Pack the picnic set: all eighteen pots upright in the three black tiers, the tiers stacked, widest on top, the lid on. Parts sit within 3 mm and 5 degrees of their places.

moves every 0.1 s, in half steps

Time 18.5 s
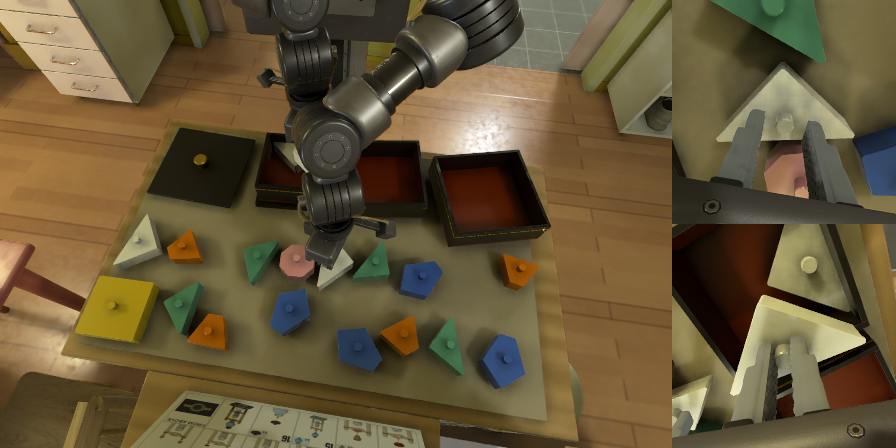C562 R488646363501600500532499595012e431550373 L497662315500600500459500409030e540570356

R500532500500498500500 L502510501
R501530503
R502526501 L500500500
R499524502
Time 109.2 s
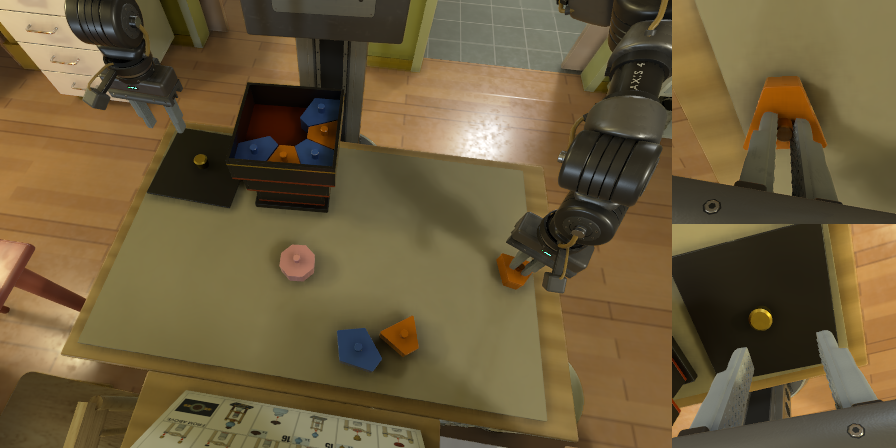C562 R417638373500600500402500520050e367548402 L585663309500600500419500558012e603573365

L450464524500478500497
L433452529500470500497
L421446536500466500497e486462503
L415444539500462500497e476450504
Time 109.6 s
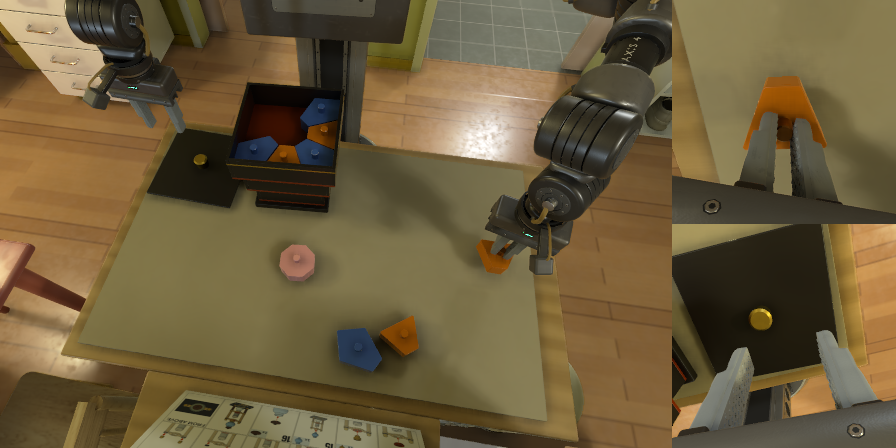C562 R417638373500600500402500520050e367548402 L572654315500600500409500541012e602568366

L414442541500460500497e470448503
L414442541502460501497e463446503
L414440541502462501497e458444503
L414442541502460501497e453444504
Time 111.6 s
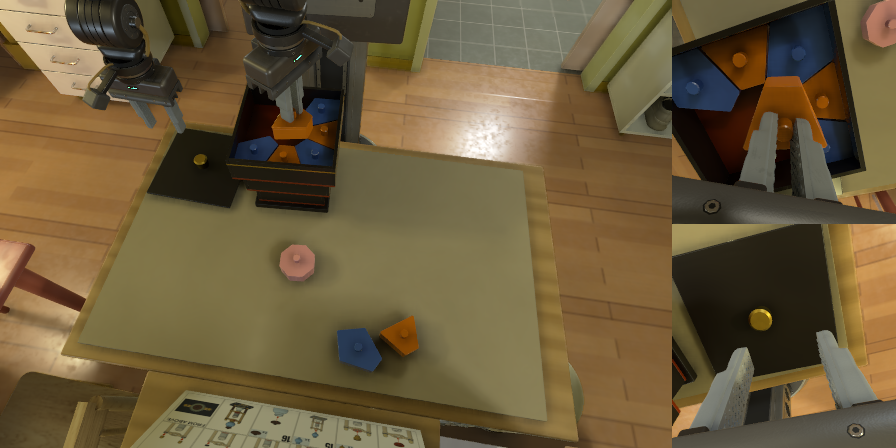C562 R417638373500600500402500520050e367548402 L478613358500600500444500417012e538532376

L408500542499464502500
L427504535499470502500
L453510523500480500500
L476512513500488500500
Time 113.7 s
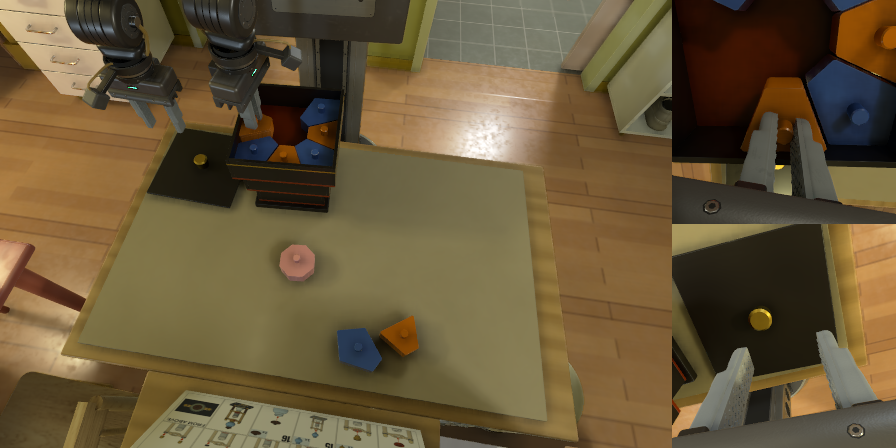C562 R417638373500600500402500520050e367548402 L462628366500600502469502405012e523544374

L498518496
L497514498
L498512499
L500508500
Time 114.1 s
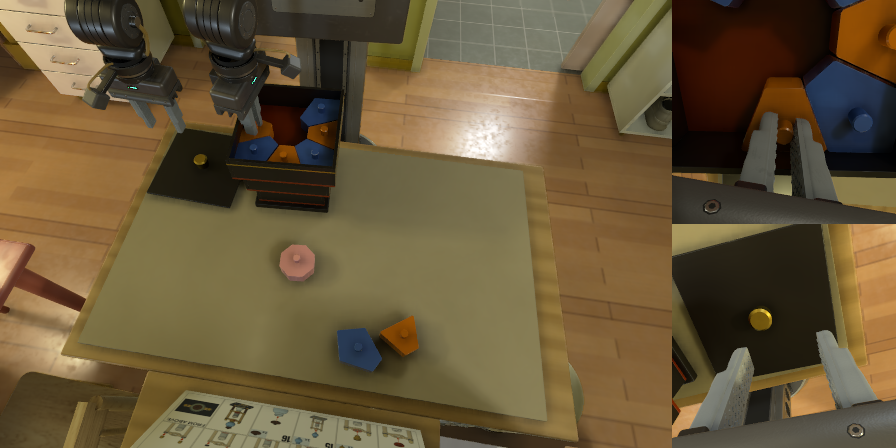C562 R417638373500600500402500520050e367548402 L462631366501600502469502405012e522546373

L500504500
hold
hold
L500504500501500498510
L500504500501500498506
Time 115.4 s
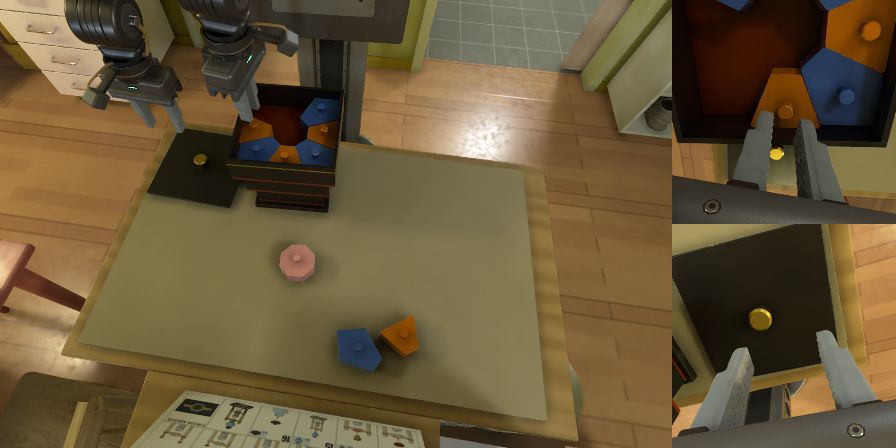C562 R417638373500600500402500520050e367548402 L462621366501600502469502405018e523538377

L539472449500506500512
L554494427499514497500
L565506418498522496500
L568510412497528493500
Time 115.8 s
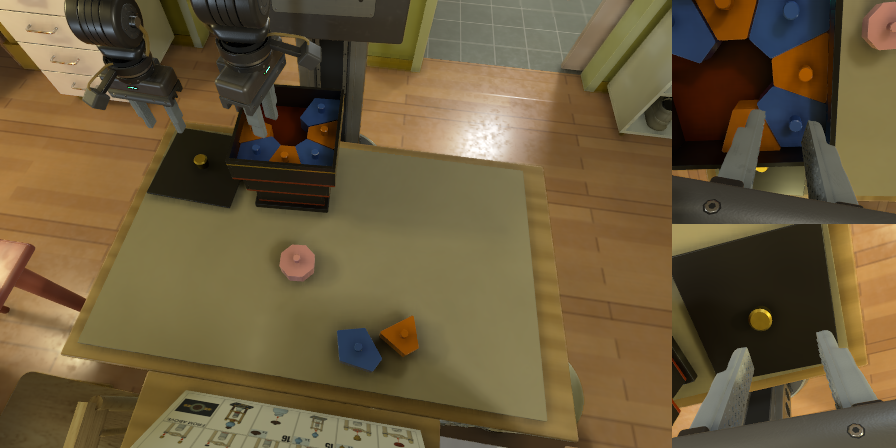C562 R417638373500600500402500520050e367548402 L470616354502600502463502407030e528537376

L566508416495532492500
L565508413493532493500e511496497
L565514413493534493500e512500496
L563526417494534494500e512510488
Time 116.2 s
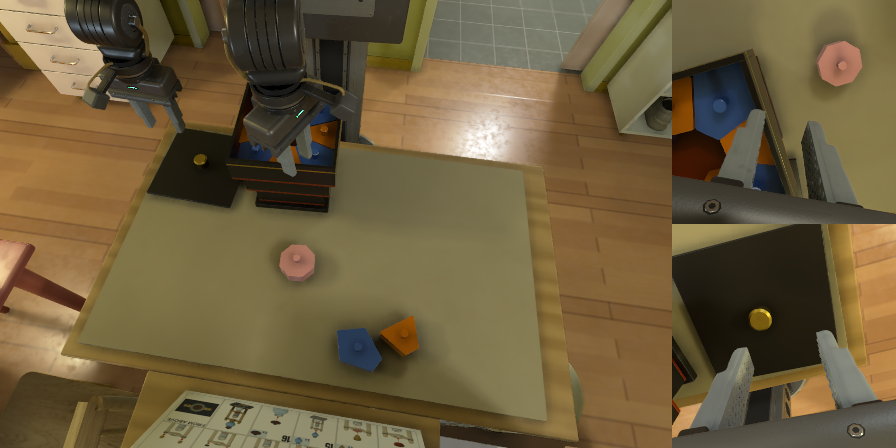C562 R417638373500600500402500520050e367548402 L486619334507600497441501419030e531536375

L561536420494534494500e516524477
L560544422491532495500e524536465
L560550422491534495500e530546459
L560552422491534495500e531550460
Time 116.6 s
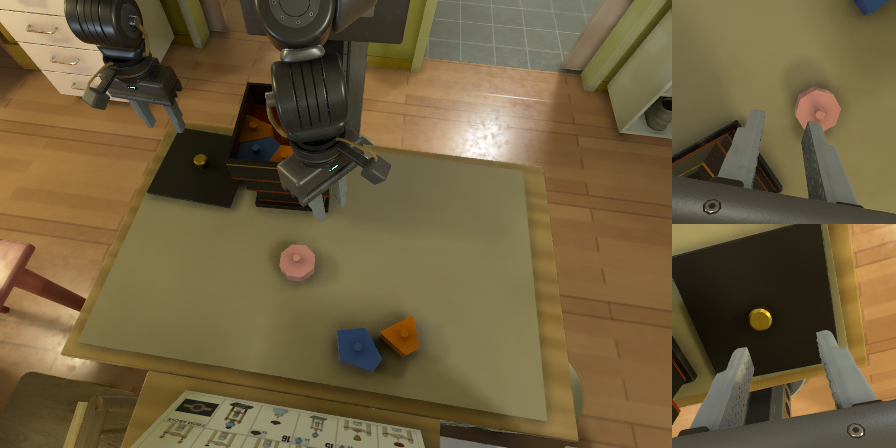C562 R417638373500600500402500520050e367548402 L496626320509599491426501433030e536543369

L559550423493534496500e532550463
L559550423491534495500e535554463
L557550422490534496500e537560462
L556552424492532498500e536560468
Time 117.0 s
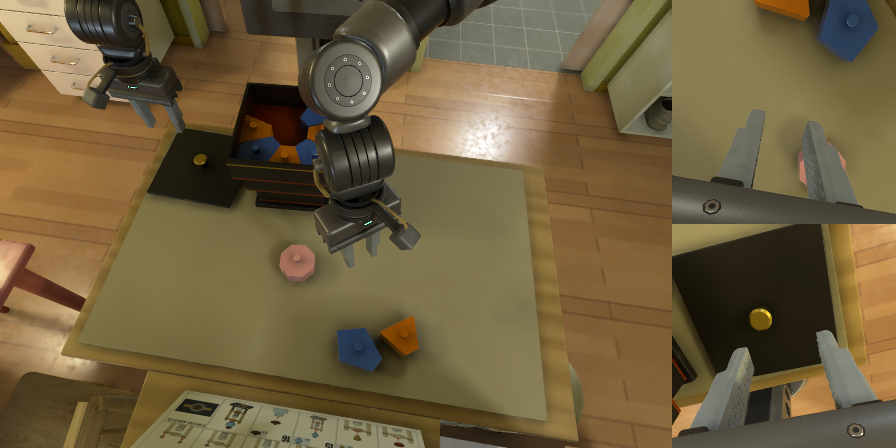C562 R417638373500600500402500520050e367548402 L510638302509598483410501456030e542555361

L559550423492532498500e537564471
L559550423491532499500e536566473
L558552425491528499500e526566476
L553554429494520499500e509572482
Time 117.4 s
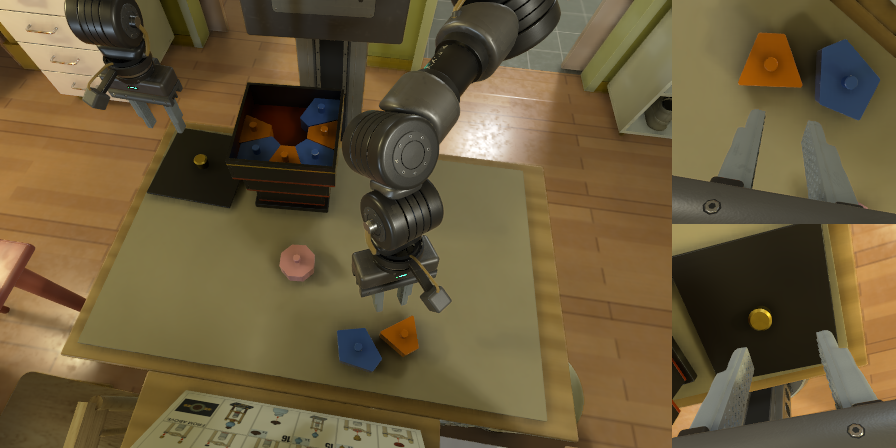C562 R417638373500600500402500520050e367548402 L522648286506597477403500476030e549568355

L543552442496514500500e491572485
L523546467e492556490
L507534485
L499516497
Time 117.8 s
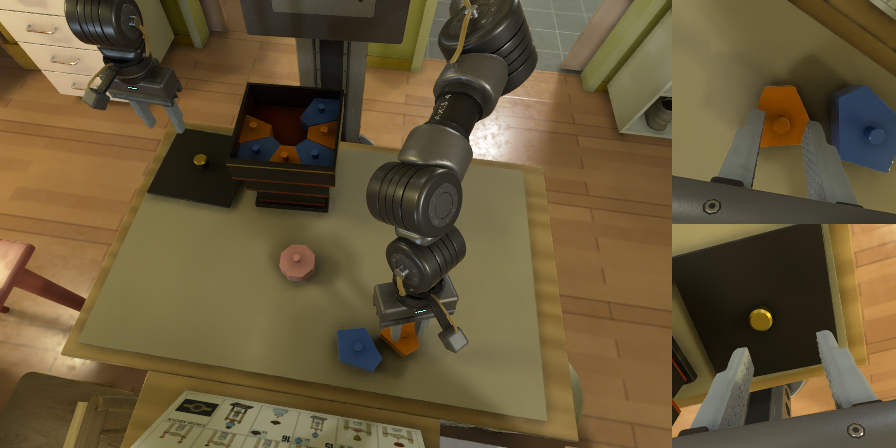C562 R417638373500600500402500520050e367548402 L528658278504597475402500482030e547580353

hold
hold
hold
L500508500
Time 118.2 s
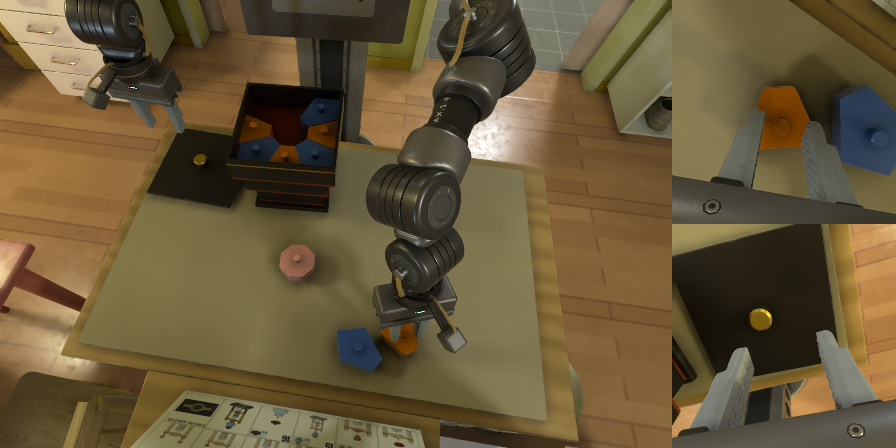C562 R417638373500600500402500520050e367548402 L528659278504597475402500482030e547580353

L500518500
L500522500
L500518500
L502510501
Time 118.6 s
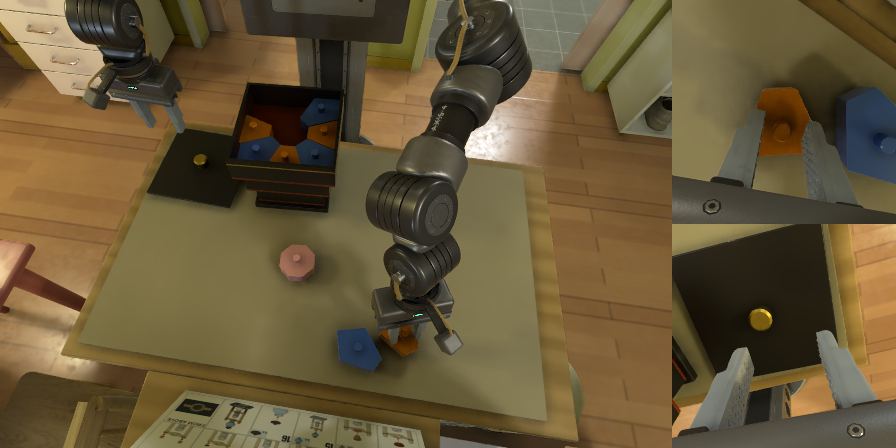C562 R417638373500600500402500520050e367548402 L528663278504597475402500482030e547582353

L502504501
hold
L500500500500502500479
hold
hold
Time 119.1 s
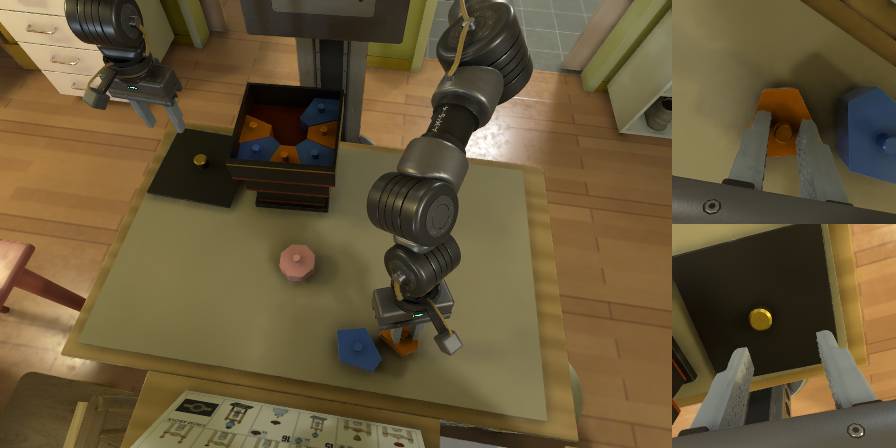C562 R417638373500600500402500520050e367548402 L528663278504597475401500483014e548583353

hold
L499498502
L494488510
L489478522500502500500
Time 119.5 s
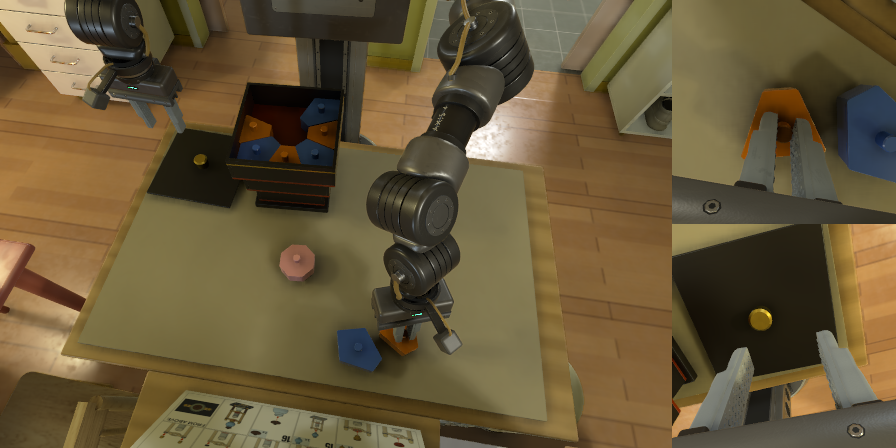C562 R417638373500600500402500520050e367548402 L528662279504597475401500483012e548582353

L483460539500506500500
L477446554500510500500
L468432567500512500500
L465426577500514500500
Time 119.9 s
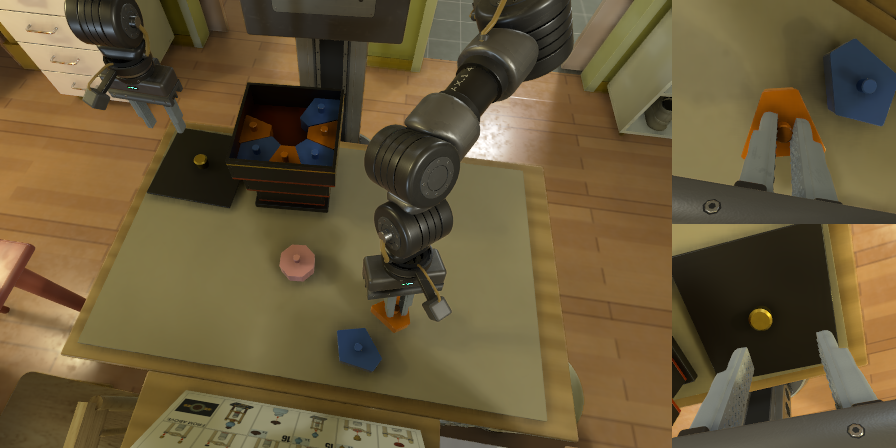C562 R417638373500600500402500520050e367548402 L524654287503596474401500488012e557570354

L463424580502514501500
L463424580503514499500
L464422579503512499500e510432525
L461422579500512500500e502420534
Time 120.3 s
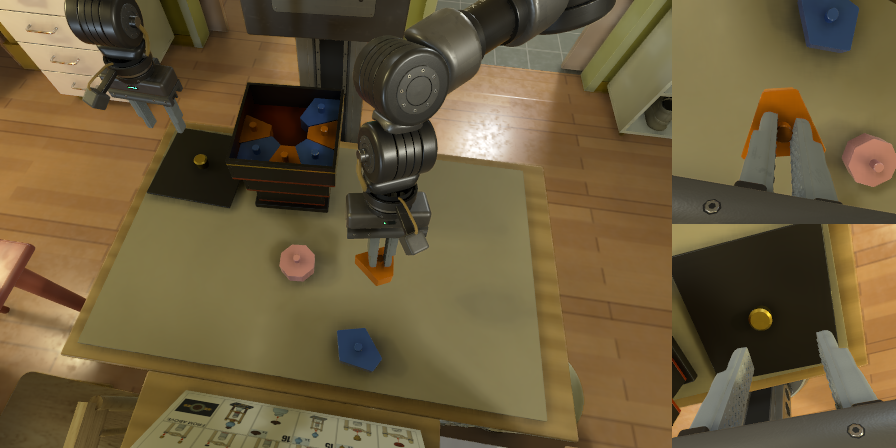C562 R417638373500600500402500520050e367548402 L516639303501596474400500498012e563557358

L463422580500514500500e500422538
L462424582503514499500e496422542
L462424582503514499500e491422546
L461430584503514499500e490432543
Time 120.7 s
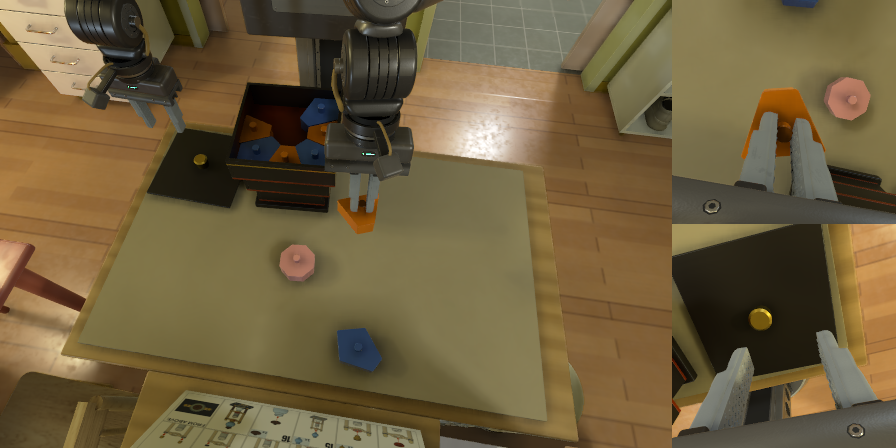C562 R417638373500600500402500520050e367548402 L508621321498596473400500508012e562541367

L456446591502514501500e490450536
L452464597502512501500
L451482604500514500500
L450494605501514498500
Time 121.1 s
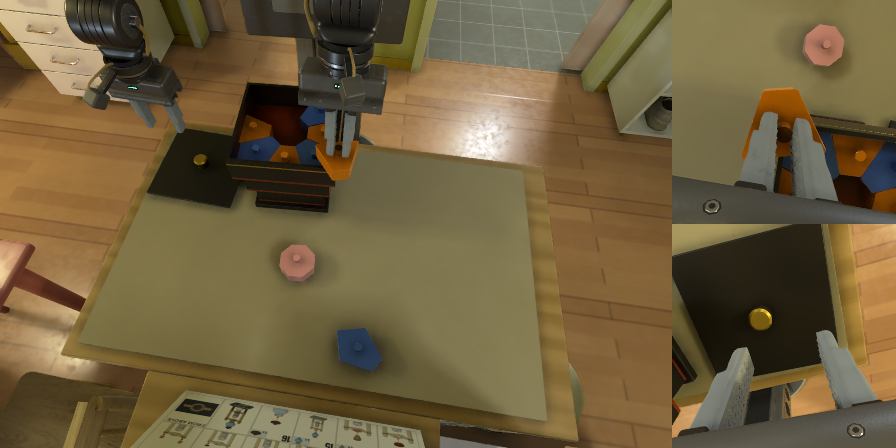C562 R417638373500600500402500520050e367548402 L498613340495596474402500517012e560532373

L447500606503514499500
L447500606502514501500
L450500605502514501500e456478522
L451502604502512501500
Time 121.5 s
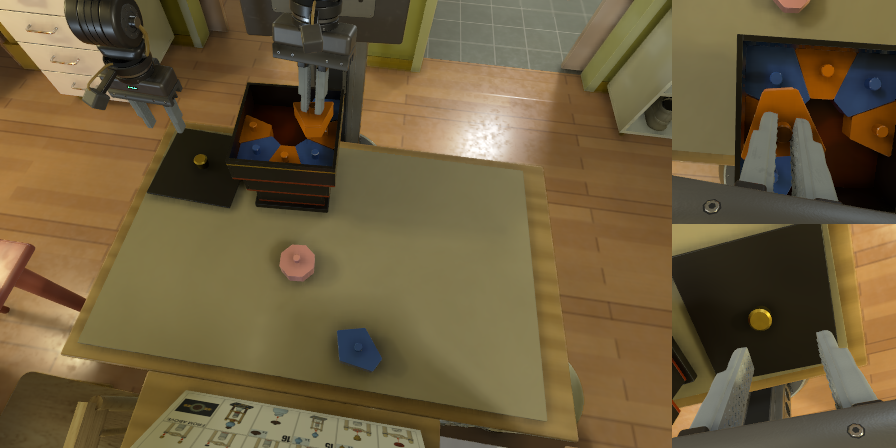C562 R417638373500600500402500520050e367548402 L488613361493596474404500527012e552528377

L453502596503512499500
L459504583503510499500
L472508558500508500500
L484514535500506500500
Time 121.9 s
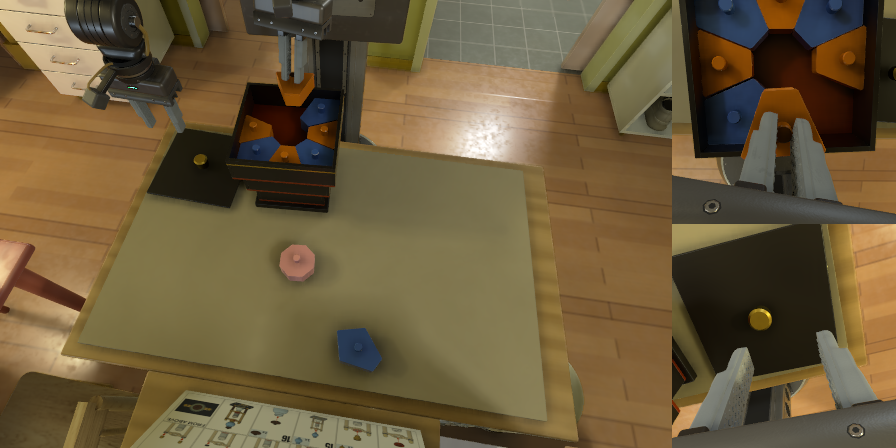C562 R417638373500600500402500520050e367548402 L480614378491596475406500534012e543526381

L495510516
hold
hold
hold
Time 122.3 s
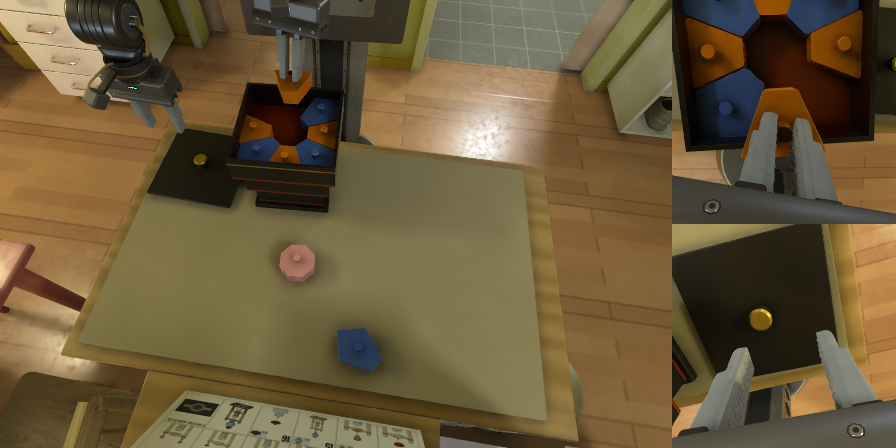C562 R417638373500600500402500520050e367548402 L479615380491597476406500535012e541526381

L495506497
L493516493500502500500
L494526494
L498532499
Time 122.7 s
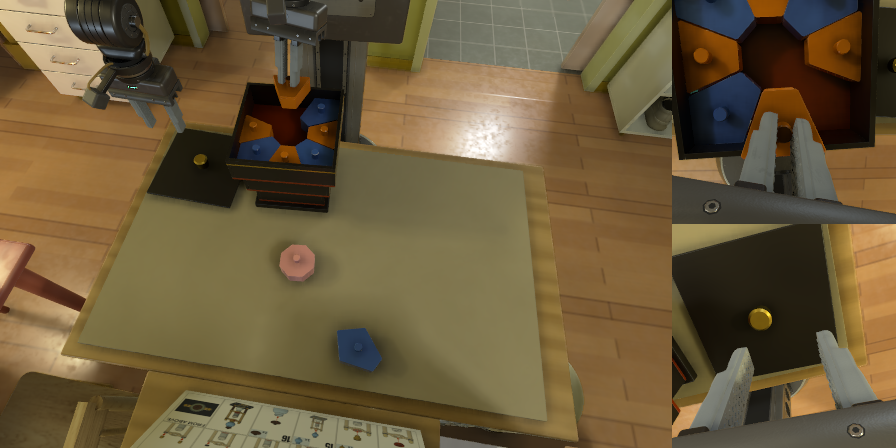C562 R417638373500600500402500520050e367548402 L478618379491597476407500536012e540528379

L501532503
L500528500
L500524500
L502524501
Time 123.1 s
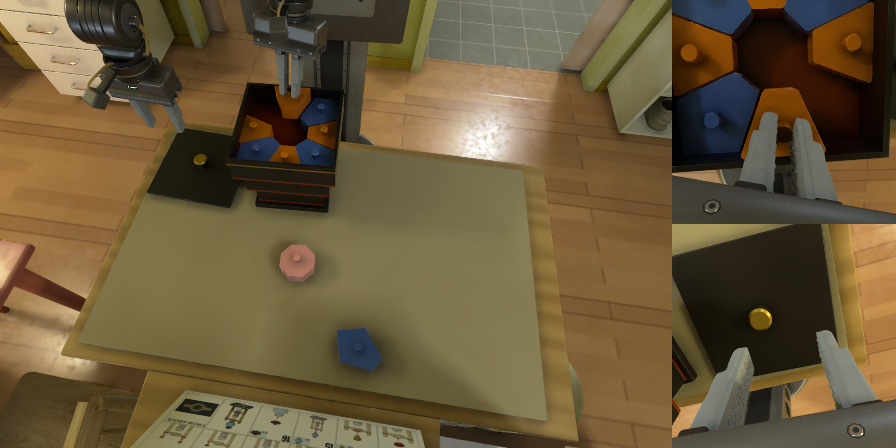C562 R417638373500600500402500520050e367548402 L478624379491597476407500536012e537532377

L503522502
L505520503
L505518503e497504498
L505514503
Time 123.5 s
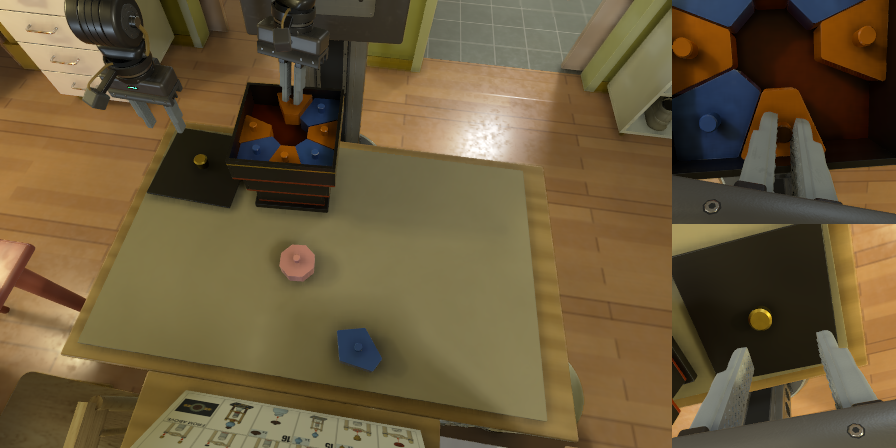C562 R417638373500600500402500520050e367548402 L479628379491597476407500536012e536534375

L503512502
L502510501
hold
hold
